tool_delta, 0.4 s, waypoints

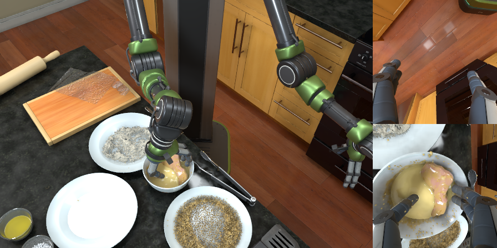R -30 840 575, 24 96 14, 83 -27 48, 65, tips 0 -42 146, 12 41 147, -12 41 147. L 590 1033 715, 0 100 0, 7 0 100, 126, tips 0 75 145, 12 -74 147, -12 -74 147. Camera 1809, 1 75 67, 100 -1 0

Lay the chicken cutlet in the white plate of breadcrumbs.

R500498504500500500501t500500500i500501500m500501500 L500500500500500500500
